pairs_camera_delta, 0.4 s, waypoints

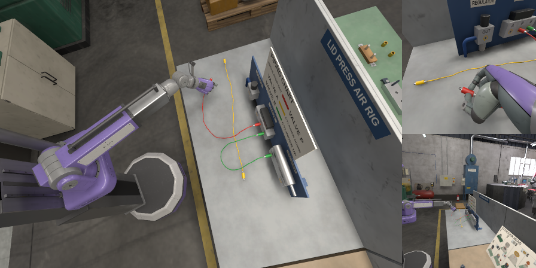R 52 -297 1067, 22 -36 91, 90 43 -5, 0, tips 18 36 105, 19 57 103, 7 32 70, -8 29 64, -17 31 56. Base. Camera 980, -16 -30 -94

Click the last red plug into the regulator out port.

position x=+47 y=+35 z=-28 rotation rx=+4.8 ry=+1.1 rz=+17.1 thumb thumb_x=+2 thumb_y=+16 thumb_z=-13 index index_x=+3 index_y=-14 index_z=-9 middle middle_x=+0 middle_y=+0 middle_z=-1 ring ring_x=+0 ring_y=-1 ring_z=-2 little little_x=+1 little_y=+0 little_z=+0 | base forward=+0 left=+0 turn_left=+0.0
